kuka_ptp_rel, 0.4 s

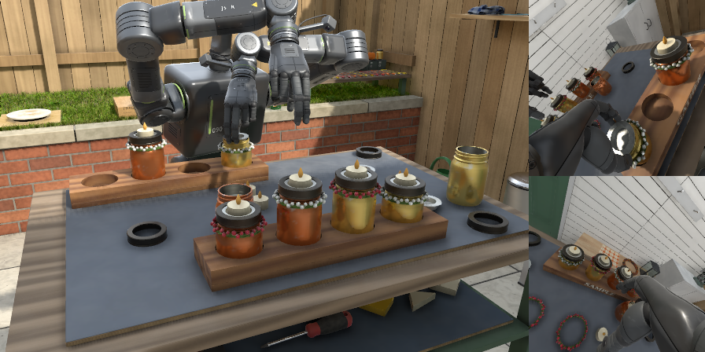R joints 146 23 -106 85 91 -93 85, 570 -122 1078, 2 -1 -100, 88 -48 2, 96, tips 15 -11 124, 24 104 125, 6 105 125, -10 40 65, -22 39 60. L joints 127 7 -80 114 82 -78 72, 352 -131 982, 1 -1 -100, -75 66 -1, 58, tips 15 -8 124, 24 -81 126, 6 -81 125, -10 -41 61, -21 -40 55. Torso joints 152. Base. Camera 1267 -720 1290, -75 56 -36, 60 80 0

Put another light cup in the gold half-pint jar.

R: GRIP(81.6)
R: SET_thumb({thumb_x 0.0, thumb_y 12.9, thumb_z 1.2})
R: SET_index({index_x -0.1, index_y -9.8, index_z 0.9})
R: SET_middle({middle_x 0.0, middle_y -10.3, middle_z 0.0})
L: PTP_REL {A1 -0.09, A2 -0.01, A3 -0.09, A4 0.05, A5 -0.13, A6 0.05, A7 0.05}
L: GRIP(56.2)
L: SET_thumb({thumb_x -0.3, thumb_y 4.6, thumb_z 0.0})
L: SET_index({index_x -0.6, index_y -1.8, index_z 0.1})
L: SET_middle({middle_x 0.0, middle_y -2.4, middle_z 0.8})
